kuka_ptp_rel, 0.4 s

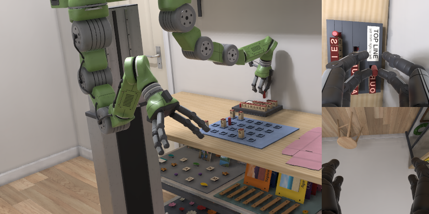R joints 8 -11 40 109 148 114 47, 566 -238 1083, 71 0 -71, 0 100 0, 126, tips 18 -74 147, 18 74 147, -18 74 147, -18 -74 147. L joints 90 35 23 36 129 106 -29, 2 791 900, -30 11 -95, -6 99 13, 23, tips 18 20 147, 18 -20 147, -18 -13 145, -18 12 145. Torso joints 766. Base. Camera 1446 -980 1518, -76 58 -28, 63 77 -10

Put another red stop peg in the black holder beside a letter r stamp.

L: PTP_REL {A1 0.02, A2 2.04, A3 -4.24, A4 -1.69, A5 2.24, A6 -5.06, A7 3.49}
